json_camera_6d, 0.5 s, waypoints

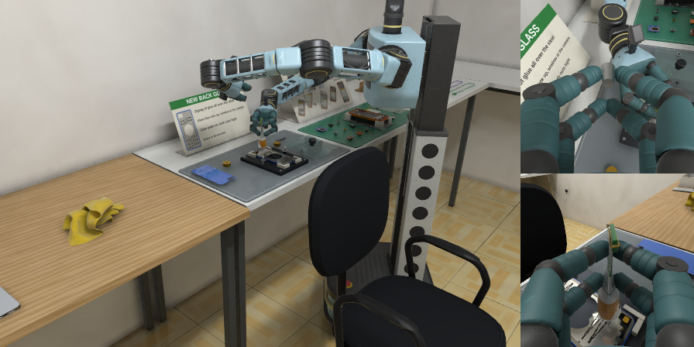R 9 -154 1659, -12 57 -81, -99 -5 10, 0, tips 18 -4 129, 19 9 129, -19 12 129, -19 -10 129. L -68 -270 1618, 34 9 94, 89 29 -35, 10, tips 18 14 131, 19 -12 130, -19 -6 131, -19 5 131. Base. Camera 685, 0 -90 -43
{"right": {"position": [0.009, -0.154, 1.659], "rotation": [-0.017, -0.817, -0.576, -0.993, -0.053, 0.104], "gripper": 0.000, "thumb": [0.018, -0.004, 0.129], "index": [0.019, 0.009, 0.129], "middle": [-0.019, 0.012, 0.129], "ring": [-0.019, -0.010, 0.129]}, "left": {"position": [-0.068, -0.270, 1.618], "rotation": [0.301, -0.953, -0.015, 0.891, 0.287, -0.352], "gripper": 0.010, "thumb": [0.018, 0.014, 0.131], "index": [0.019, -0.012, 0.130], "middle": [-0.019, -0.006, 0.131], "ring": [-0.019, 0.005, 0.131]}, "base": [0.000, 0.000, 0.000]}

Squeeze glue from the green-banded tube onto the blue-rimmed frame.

{"right": {"position": [0.015, -0.158, 1.667], "rotation": [-0.017, -0.818, -0.575, -0.993, -0.052, 0.103], "gripper": 0.000, "thumb": [0.019, 0.012, 0.120], "index": [0.018, -0.020, 0.109], "middle": [-0.020, -0.018, 0.110], "ring": [-0.019, 0.021, 0.108]}, "left": {"position": [-0.068, -0.270, 1.618], "rotation": [0.301, -0.953, -0.014, 0.891, 0.287, -0.352], "gripper": 0.000, "thumb": [0.018, 0.006, 0.128], "index": [0.019, 0.000, 0.125], "middle": [-0.019, 0.009, 0.124], "ring": [-0.019, -0.010, 0.123]}, "base": [0.000, 0.000, 0.000]}
